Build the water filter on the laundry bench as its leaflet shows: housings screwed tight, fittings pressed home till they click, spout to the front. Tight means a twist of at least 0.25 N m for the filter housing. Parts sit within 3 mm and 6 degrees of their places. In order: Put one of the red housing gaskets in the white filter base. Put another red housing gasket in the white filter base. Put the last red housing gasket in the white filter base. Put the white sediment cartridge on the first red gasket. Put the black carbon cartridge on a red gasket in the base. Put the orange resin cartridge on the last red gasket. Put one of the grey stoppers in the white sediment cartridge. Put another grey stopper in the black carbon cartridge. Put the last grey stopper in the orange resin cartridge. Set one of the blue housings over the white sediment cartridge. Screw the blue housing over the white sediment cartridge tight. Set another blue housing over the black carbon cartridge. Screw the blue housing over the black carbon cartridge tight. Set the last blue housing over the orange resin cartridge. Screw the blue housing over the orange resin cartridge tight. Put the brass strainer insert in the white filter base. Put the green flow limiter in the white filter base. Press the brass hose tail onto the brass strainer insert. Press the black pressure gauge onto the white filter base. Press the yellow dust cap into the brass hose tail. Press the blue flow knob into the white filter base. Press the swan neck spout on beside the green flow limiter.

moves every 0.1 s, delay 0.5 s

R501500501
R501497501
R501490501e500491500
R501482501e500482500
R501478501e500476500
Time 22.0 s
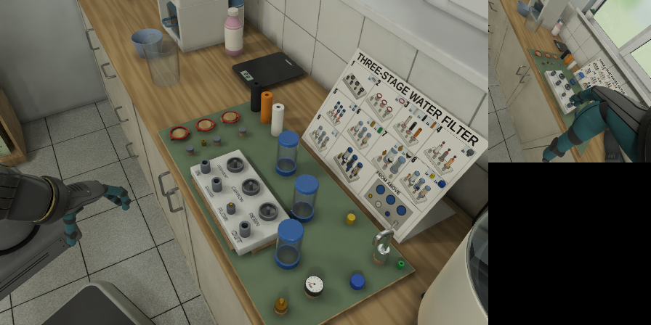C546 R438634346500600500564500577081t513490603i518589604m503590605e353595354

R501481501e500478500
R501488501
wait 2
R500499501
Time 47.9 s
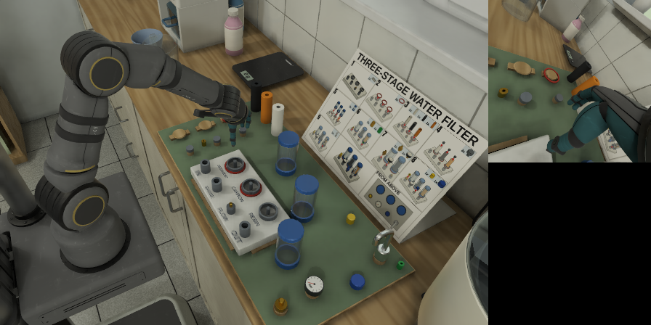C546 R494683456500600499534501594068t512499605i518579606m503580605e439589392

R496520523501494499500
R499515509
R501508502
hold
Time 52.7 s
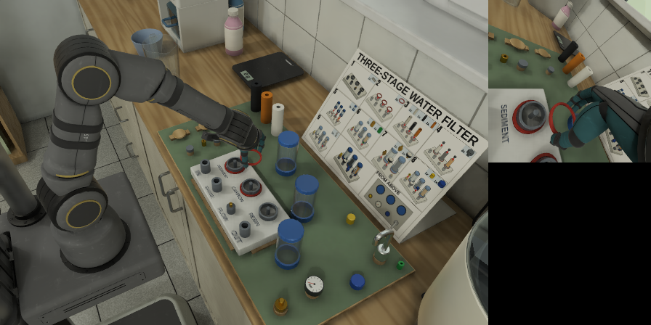C546 R504682428500600500547500588051t512508605i518572605m503571605e438585382

R510515461
R506520478500505500500
R502516492
R501509498
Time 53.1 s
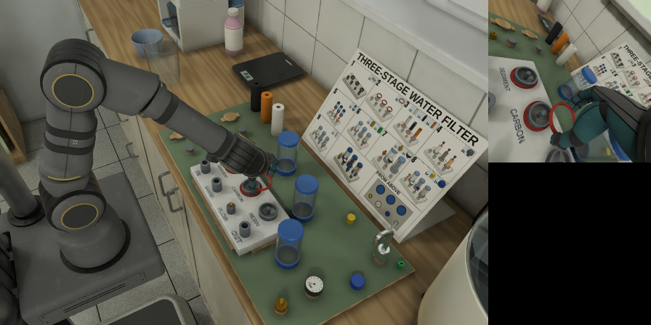C546 R509680406500600501560499580051t512508605i518572605m503571605e436584376

R500503499499500500500
hold
R501500500
hold
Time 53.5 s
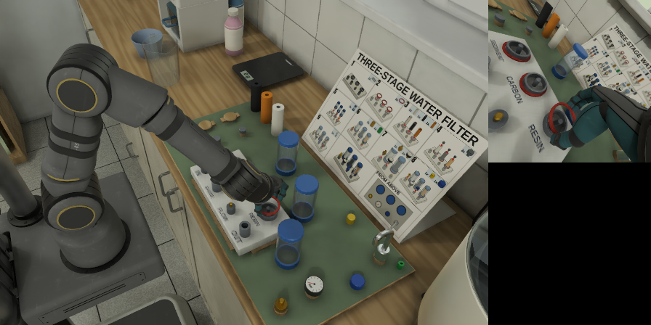C546 R513685393500600500567500574051t512508605i518572605m503571605e440585374

hold
hold
hold
R500500500
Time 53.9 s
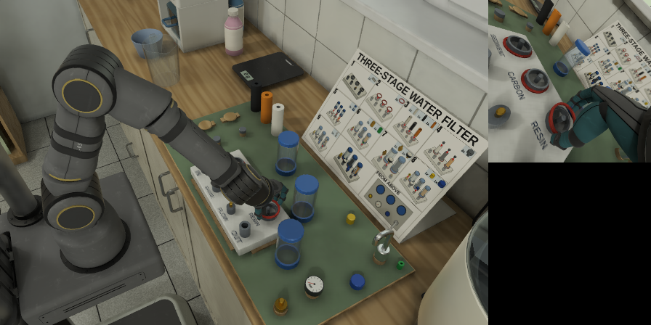C546 R513687392500600500568500574051t512508605i518572605m503571605e441585375

R500500501
hold
Rt502511499i500494500
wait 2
R501501500
R501502501
R501505501
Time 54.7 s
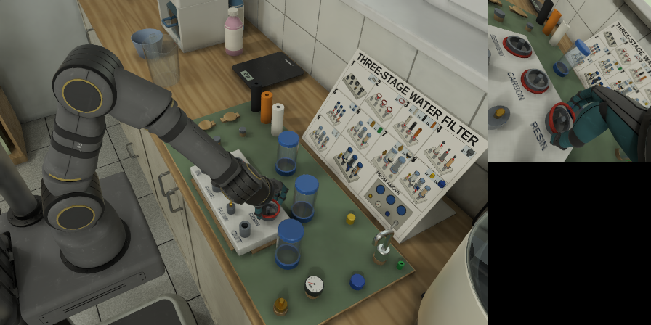C546 R513687393500600500568500574051t512508605i518572605m503571605e441585375

R501507500
R500509500
R500509500t499511499
hold
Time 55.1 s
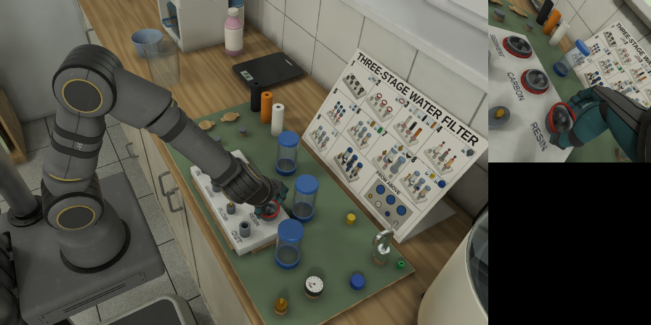C546 R513687393500600500568500574051t514508604i519573605m504571605e441585375

R501503500
hold
hold
hold
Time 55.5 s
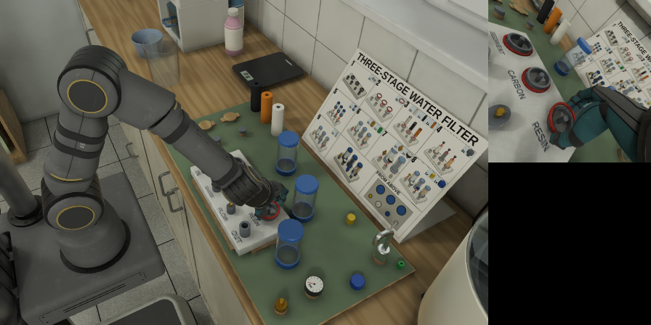C546 R513689393500600500568500574051t514508604i519573605m504571605e443586375

Rt501508500i499495501m500497500
Rt500503500i500498500m500499500
Rt500499500i500501500m500501500
Rt500499500m500501500
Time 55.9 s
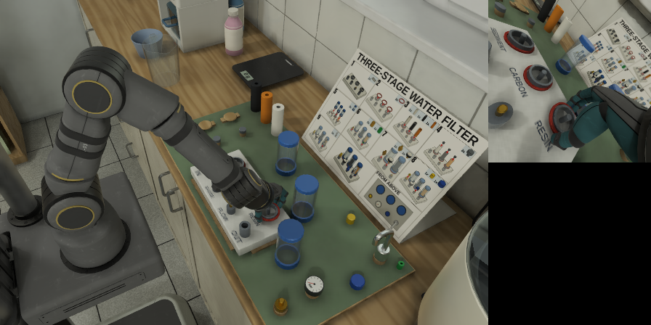C546 R513691393500600500568500574051t513508604i519573605m504571605e444587376

Rt500498500i500502500m500502500
Rt500498500i500503500m500503500
Rt500493500i500506500m500506500
Rt500494500i499504500m500504500
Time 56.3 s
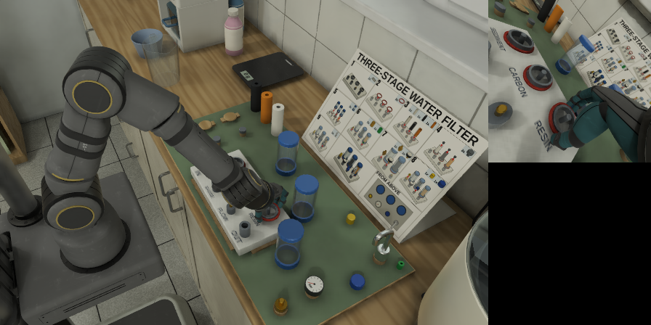C546 R513691393500600500568500574052t513507604i519573605m503572605e444587376

Rt500496500i499502500m500503500
Ri499499500
R500498500
R500489500
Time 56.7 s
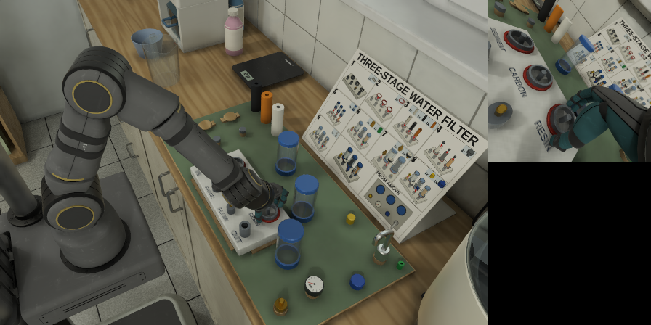C546 R513691393500600500568500574057t513505604i519576605m503574605e444587376

R500476500
R500460501
R501448503
R502441510
R503441519
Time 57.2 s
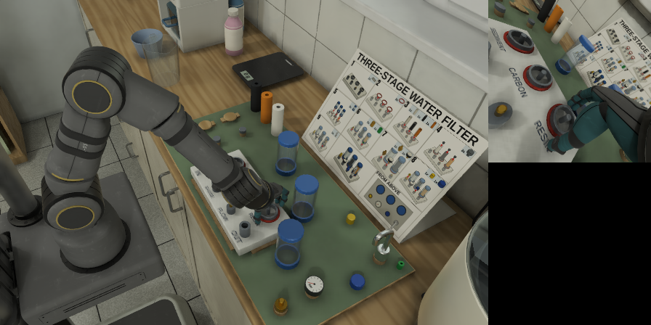C546 R513690393500600500568500574065t512500604i518578605m503578605e444586376

R505449532
R507460544
R508476555
R509489561
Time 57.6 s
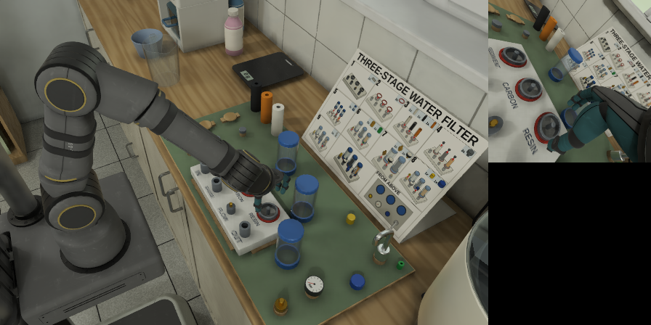C546 R513677394500600500567500574065t512500604i518578605m503578605e436583373

R509499564501500500500
R509505564
R508509564e519510531
R508510564
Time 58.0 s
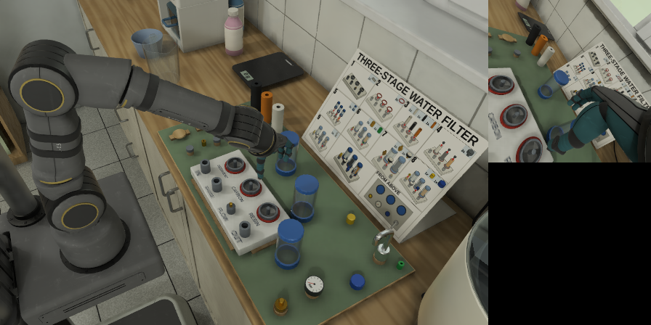C546 R514660405500600499567500574065t512500604i518578605m503578605e428581371

R509510564
R509510564
R509510563
R509510563
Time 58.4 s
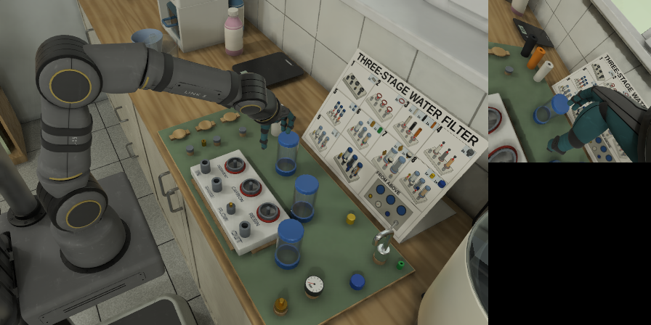C546 R517659427500600499567501574065t512500604i518578605m503578605e433583378

R508511561
R508512556
R506515542
R504517525
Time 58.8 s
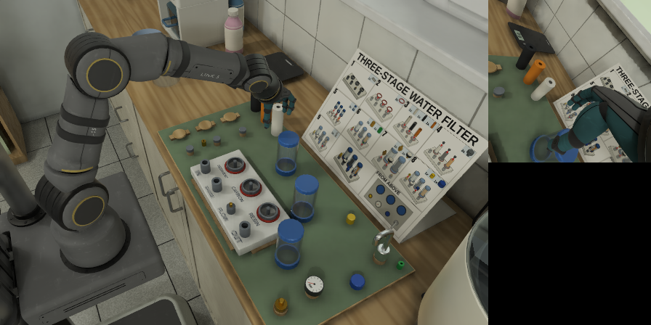C546 R520663449500600499567501574065t512500604i518578605m503578605e440588390

R502514511
hold
hold
hold
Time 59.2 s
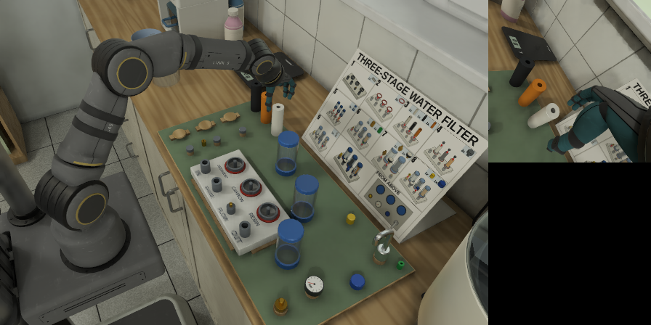C546 R522667469500600499567501574065t512500604i518578605m503578605e445597403

hold
hold
R501499498
hold
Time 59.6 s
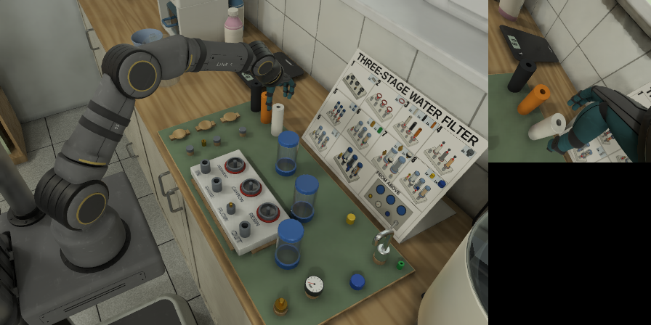C546 R523671474500600500567500574065t512500604i518578605m503578605e447602407

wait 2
R500508499t500503500i500497500m500497500
R500517499t500505500i500495500m500495500
R500524499i500495500m500495500
R500523499t500505500i500495500m500495500
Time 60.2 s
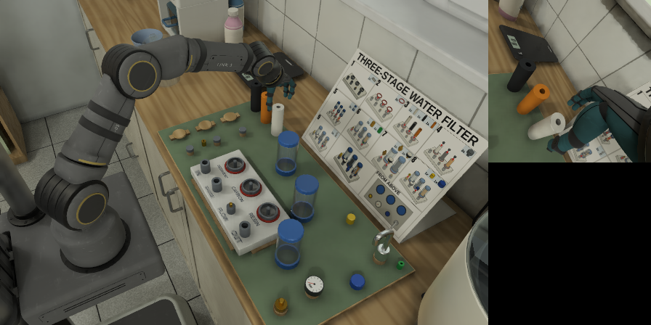C546 R523671474500600500567500574065t512500604i518578605m503578605e447602407

R500516499t500505500i500496500m500495500
Rt500503500i500498500m500499500
Rt500508500i500495500m500498500
Rt500501500i500499500
Rt500505500i500496500m500497500
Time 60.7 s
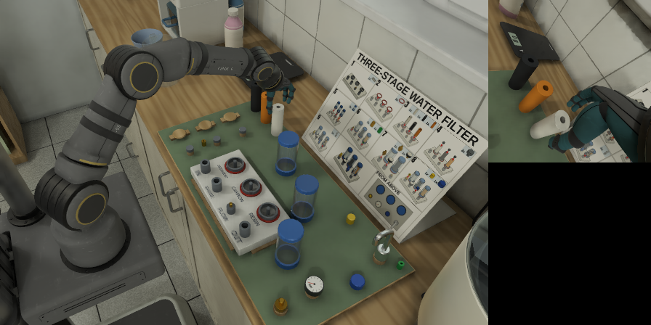C546 R523675474500600500568500574057t513504604i518574605m503574605e448603408

Rt500501500
Rt500507500i500492500m500493500
Rt500511500i500488500m500488500
Rt500508500i500492500m500491500
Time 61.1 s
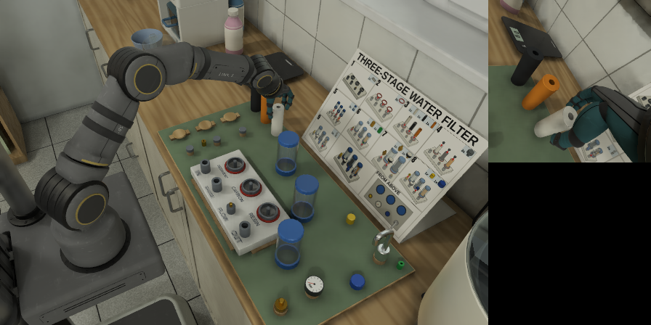C546 R523680474500600500568500574049t513509605i518570605m503571605e449604408

Rt500504499i500497499m500499499
Rt501509498i500495498m500500499
Rt501515496i500491497m500498498
Ri500490498
R500498499t502514496i499488497m500496499
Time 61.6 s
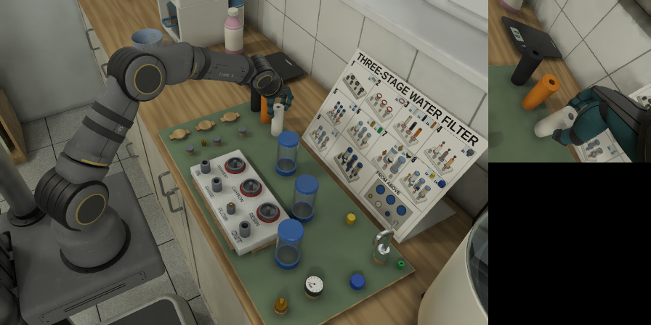C546 R523680474500600500567500574034t513516605i518562605m503564605e449604408

R500488499t502514497m500496500
R498476497
R491466487
R482464474
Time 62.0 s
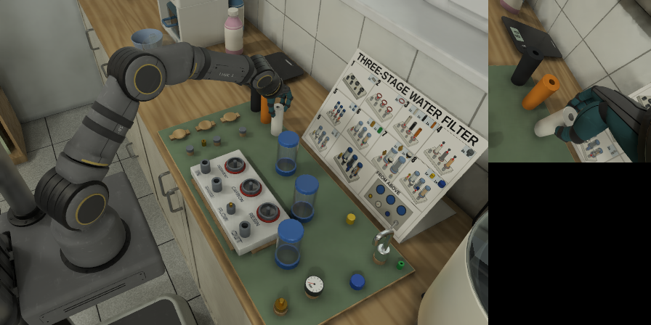C546 R523680474500600500567500574027t512520604i518560605m503560604e449604408

R472469461
R466477453
R463483449
R462485447
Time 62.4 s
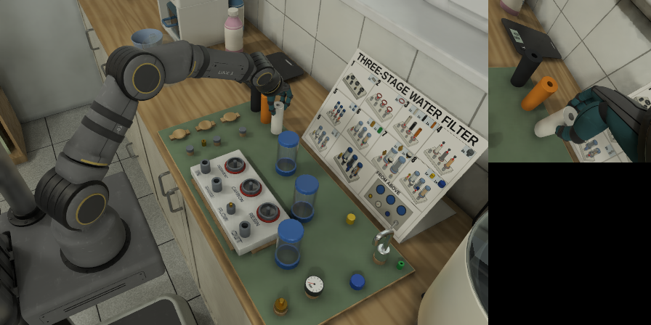C546 R522676474500600500567500574026t512521604i517559605m503559605e448603407

R461486447
R461487447
R463492449
R467498454
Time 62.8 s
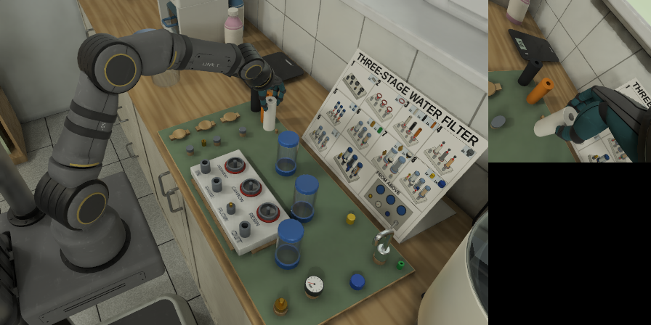C546 R515666463501600500568499574025t512521604i517559605m503559605e440591398

R476509467
R487516481
R496515492
hold
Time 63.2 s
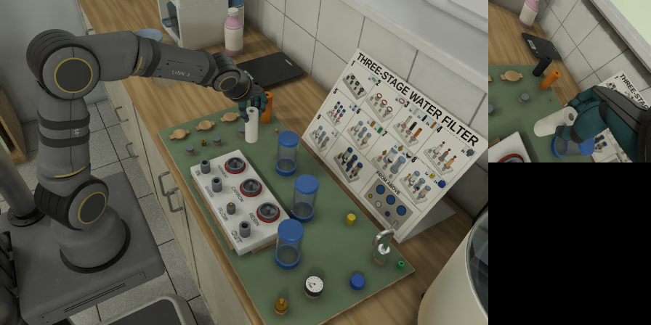C546 R502661445501600501568499574025t512521604i517559605m503559605e428582380

hold
hold
hold
hold
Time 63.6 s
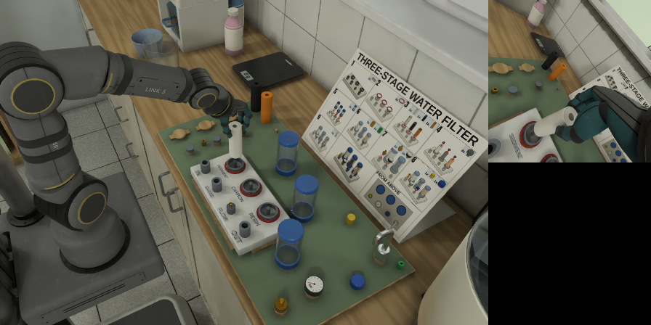C546 R492662432501600500567499574025t512521604i517559605m503559605e421580368

hold
R500501501
hold
hold
R501500500
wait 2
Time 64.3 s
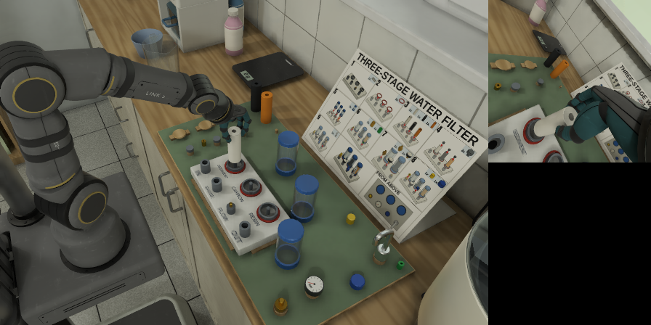C546 R492664432500600500567500574025t512521604i517559605m503559605e422580369

R501500500499500500500
R502501501497500500500
R502508501
R501515500
R500520500
R500519499
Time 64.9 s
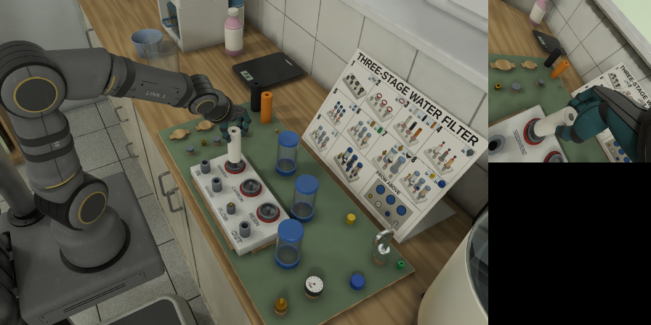C546 R492665432500600500567500574025t512521604i517559605m503559605e422580369

R501513499
hold
Rt503514496m500496498
hold
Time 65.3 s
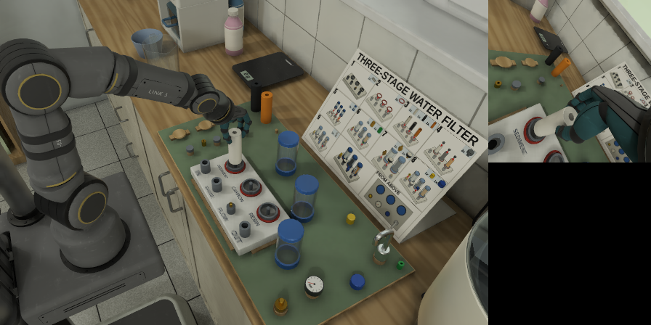C546 R492667432500600497567502574025t512521604i517559605m503559605e423580371

hold
Rt501507499i500494499m500498500
Rt499500500i501500500m500500501
Rt499499500i500501500m500501500
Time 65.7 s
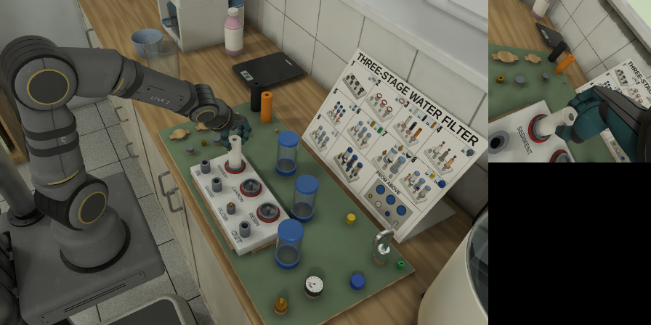C546 R492672432500600497567502574025t512521604i517559605m503559605e424581374

Rt499499500i500502500m500502500
Rt500498500i499502500m500503500
Rt500498500i500503500m500504500
Rt500491500i500508500m500509500
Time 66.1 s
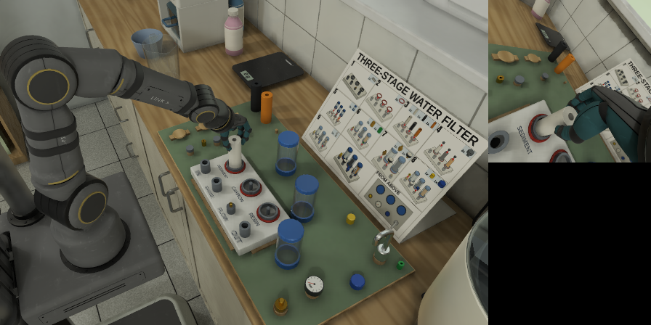C546 R492672432500600497567502574025t513521604i517559605m503558604e424581374

hold
R501500500m501506501
hold
hold
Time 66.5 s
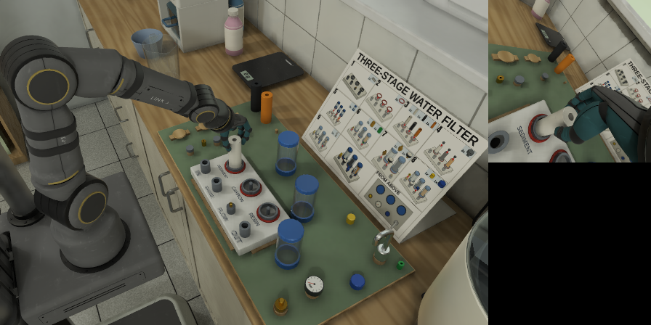C546 R492672432500600497567502574030t513518604i517562605m503560605e424581374

Rt500499500
R500493500
R500482500
R501466503
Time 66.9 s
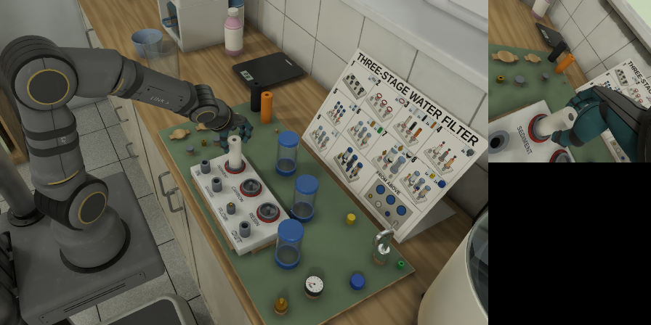C546 R492672432500600497567502574045t513511604i518569605m503568605e425581374

R503452508
R506450521
R510461538
R513480553501500500500
R515498562
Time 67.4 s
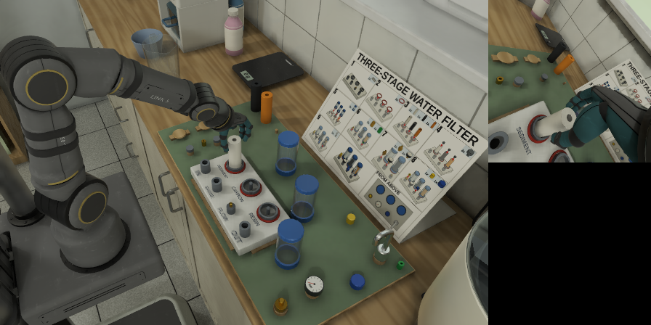C546 R492670432500600497567502574048t513509604i518569605m504569606e424581372

R515510564e521513553
R515515565e521519555
R515517565e520524555
R515517565502500500500e521529552
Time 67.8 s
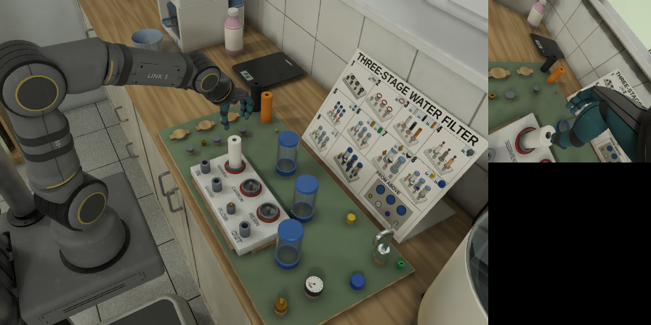C546 R494655438500600497568502574048t513509604i518569605m504569606e422580371

R516518564
R516517565
R516518564
R515517562
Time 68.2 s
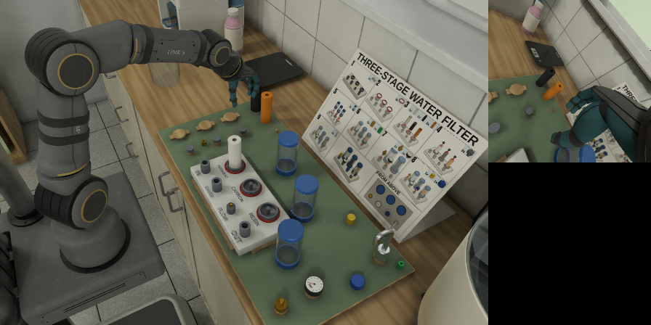C546 R498656460500600498567502574048t513509604i518569605m504569606e429584388

R512519551502500499500
R509522535
R505519518
R503512507
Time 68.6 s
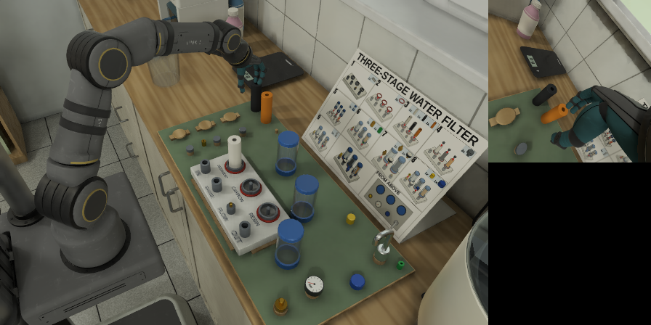C546 R503661482500600498568502574048t513509604i518569605m504569606e437595405

hold
hold
hold
hold
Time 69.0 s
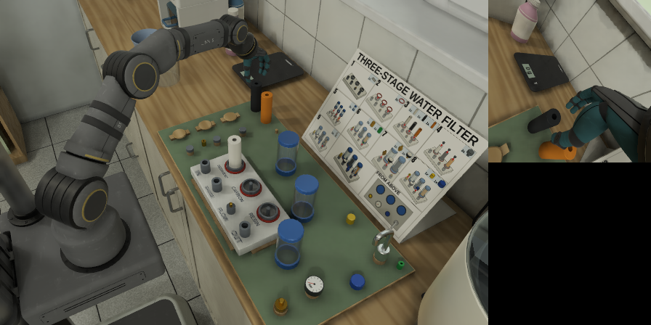C546 R507668501500600499568501574048t513509604i518569605m504569606e444612418

hold
hold
hold
hold
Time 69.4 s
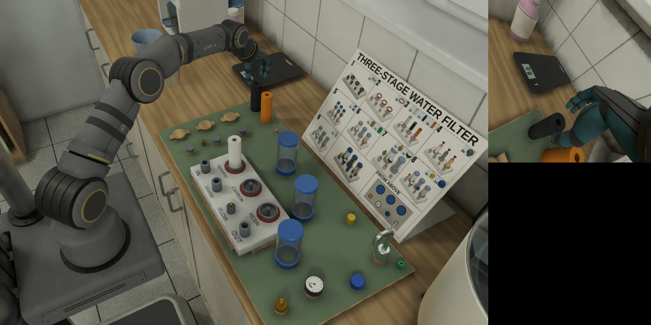C546 R508671503500600500568500574048t513509604i518569605m504569606e444615420

R500508498
R500517498
R500523499
R500523499
R500515499
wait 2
R501500499
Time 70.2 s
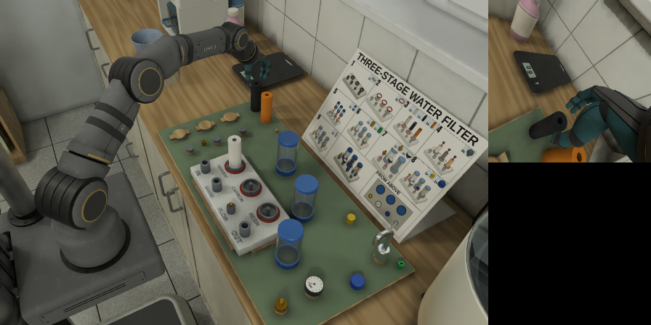C546 R508673503500600500568500574048t513509604i518569605m504569606e444616420

hold
hold
Rt500503500i500497500m500497500
Rt500509500i500492500m500491500
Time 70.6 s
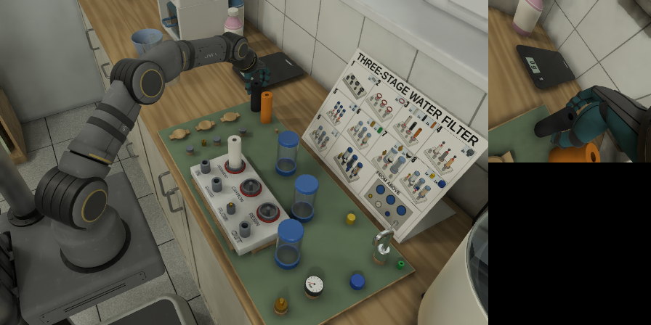C546 R508680503500600500568500574048t513509604i518569605m504569606e445617420

Rt500512500i500488500m500488500
Rt500511500i500489500m500489500
Rt500503499i500498499m500499499
Rt501508498i500496499m500498499
Rt501515496i500492498m500497498
Ri500491498m500495498
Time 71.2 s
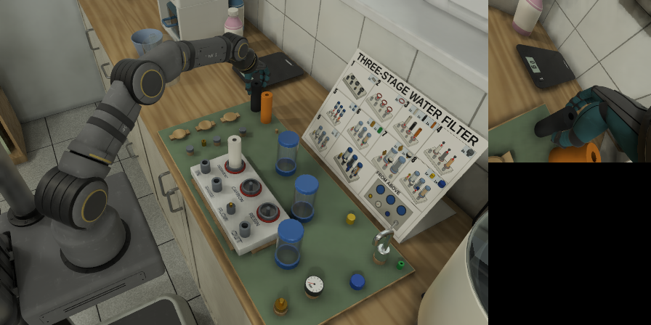C546 R508680503500600500568500574042t513512605i518567605m504567606e445617420

R500497499t501514497i500489498m500494499
R500486499m500494499
R500472499t502514497
R500454497i499489497
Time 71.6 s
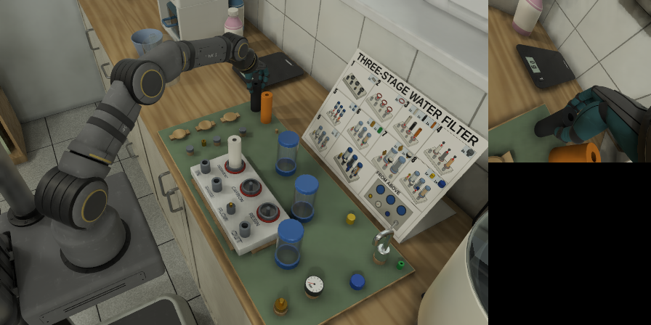C546 R508680503500600500568500574028t513519604i518560605m504560605e445617420

R500441494
R499436484
R499438473
R498451457
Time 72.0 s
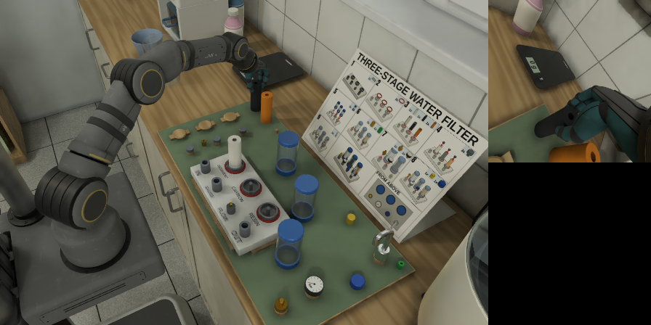C546 R508679503500600500568500574025t512521604i518559605m503558605e445617420

R497465444
R496483435
R495497430
R495507429
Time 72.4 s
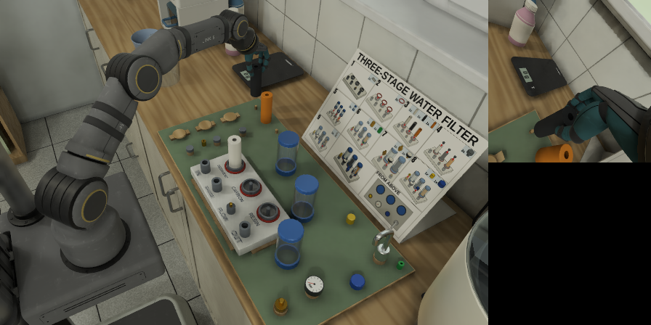C546 R507661501501600500568500574025t513520604i518559605m503557605e444611417

R495511429
R495513430499500501500
R496513430
R496513430
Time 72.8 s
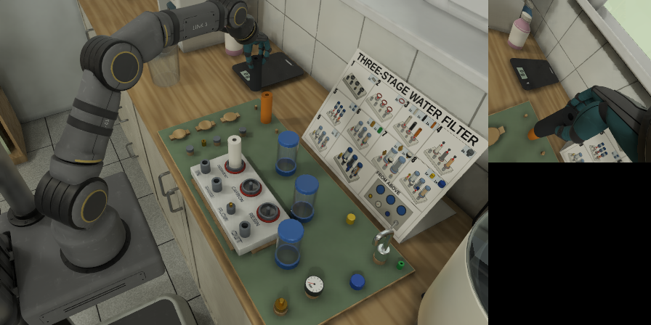C546 R507648484501600501568499574025t513520604i518559605m503557605e438596405

R496513429
R496513429
R496513430
R496514432
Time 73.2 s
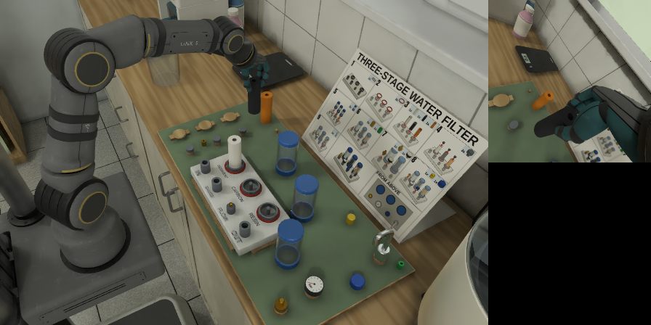C546 R505651461501600501567499574025t513520604i518559605m503557605e432585388

R496515437
R498519453
R499521471
R501517487
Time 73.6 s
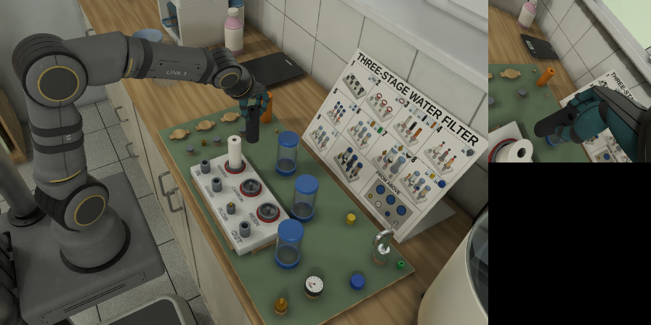C546 R504655437501600500567499574025t513520604i518558605m503557605e426581375

hold
hold
hold
hold
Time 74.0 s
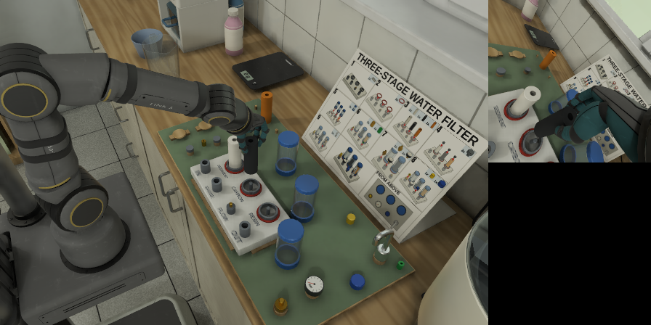C546 R502660415500600500567499574025t513520604i518558605m503557605e421580367

hold
hold
R500500501
hold
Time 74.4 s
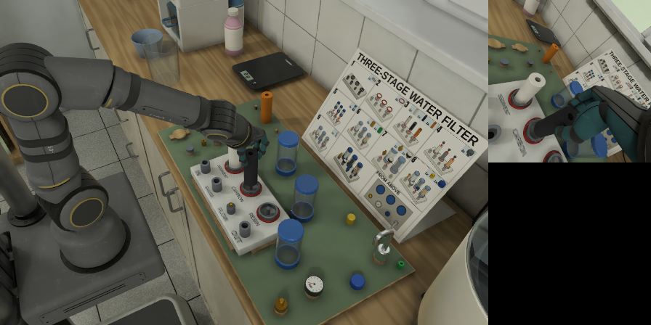C546 R502664412500600500567500574025t513520604i518558605m503557605e422580367

R500500501
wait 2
R501500501
R502502501
R502509501
R501516500
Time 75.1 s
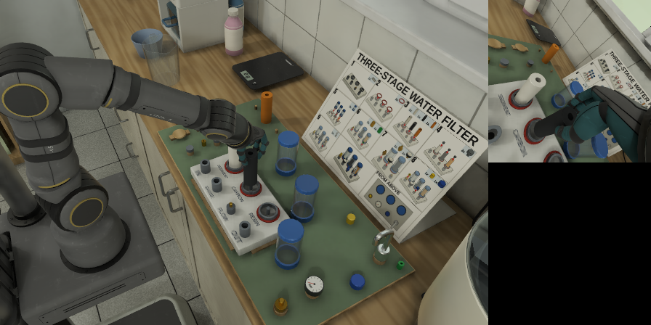C546 R502665412500600500567500574025t513520604i518558605m503557605e422580367

R501520500
R501519499
R501513499
hold
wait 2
